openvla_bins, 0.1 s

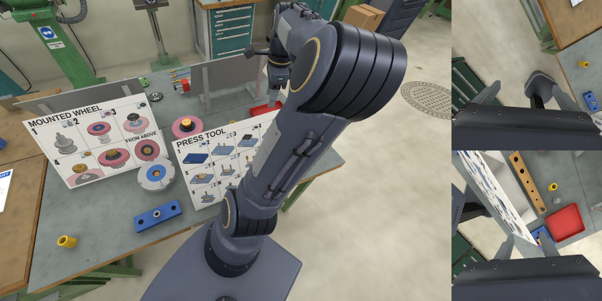R 150 -178 623, 0 58 82, 6 -82 57, 54. L -602 408 216, 0 58 82, 23 -79 56, 110. Base. Head -52 55. Camera 739, 0 -58 -82

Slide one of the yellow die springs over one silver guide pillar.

110 133 122 128 128 128 124 128 128 128 128 128 128 255 128 128 128 128 128
